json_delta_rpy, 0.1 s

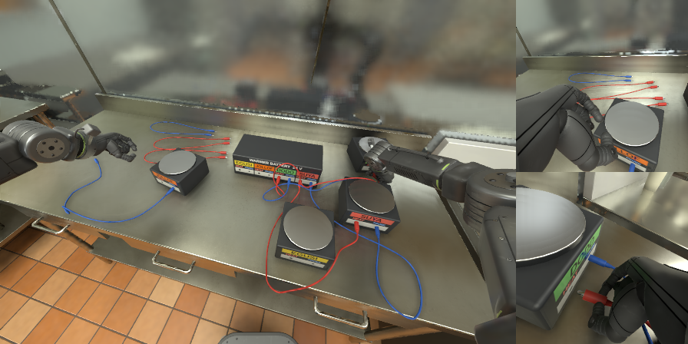R 647 -460 23, 40 9 -91, -11 -98 -14, 3, tips 14 28 90, 16 48 92, 5 38 53, -8 36 47, -18 35 43. L 561 361 209, 20 -50 -84, -94 -34 -2, 8, tips 15 -25 90, 15 -54 91, 5 -36 62, -8 -34 55, -18 -33 50. Base. Head 0 45. Camera 135 0 562, 71 0 -71, 0 -100 0

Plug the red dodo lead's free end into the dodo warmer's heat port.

{"right": {"position": {"x": 0.2, "y": 0.2, "z": -0.5}, "grip": 0.00, "ring": {"ring_x": 0.2, "ring_y": -0.3, "ring_z": 1.0}, "little": {"little_x": -0.2, "little_y": 0.0, "little_z": 1.0}}}
